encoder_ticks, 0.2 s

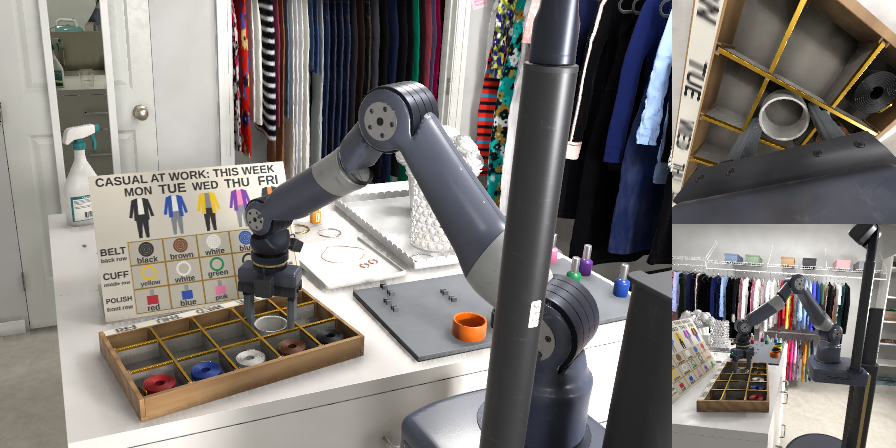R joints -30 51 73 0 56 66, 516 261 948, -1 0 -100, -59 -81 1, 69. Torso joints 580. Base. Camera -624 626 1592, 86 -37 -34, -39 -92 3
1710,2630,2881,2048,2684,2795,69,580,0,0,2048

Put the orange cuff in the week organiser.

1710,2620,2878,2048,2698,2794,69,580,0,0,2048
